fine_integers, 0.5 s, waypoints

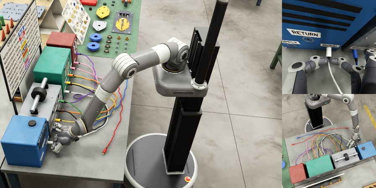R 727 263 36, 63 -20 -75, -15 -98 14, 1, tips 0 -14 157, 30 110 168, 0 10 160, -30 114 166. Base. Camera 466 1417 1490, -13 -73 -67, -99 9 9
72727,26318,3634,27764,-1419,10110,65,0,-1361,15740,3034,11019,16772,0,1034,16050,-3034,11363,16628,0,0,0

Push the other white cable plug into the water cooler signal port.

73226,25977,4341,27709,-1453,10176,2903,0,-2868,15825,3034,12446,15726,0,2666,16032,-3034,12392,15734,43,0,-15
